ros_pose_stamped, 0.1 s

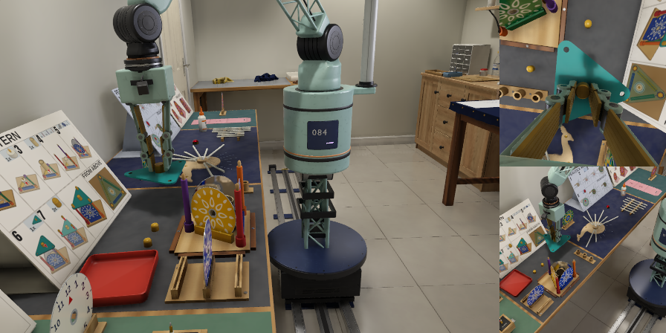R 636 -533 128, 0 1 -100, 0 -100 -1, 27. Camera 1536 -278 429, -94 -1 -34, 0 100 -4
pose: {position: {x: 0.6362, y: -0.5328, z: 0.1285}, orientation: {x: -1.000, y: -0.001, z: 0.002, w: 0.007}}
gripper: {position: 0.0265}

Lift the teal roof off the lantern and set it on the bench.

pose: {position: {x: 0.6374, y: -0.5306, z: 0.0770}, orientation: {x: -1.000, y: -0.001, z: 0.000, w: 0.000}}
gripper: {position: 0.0000}
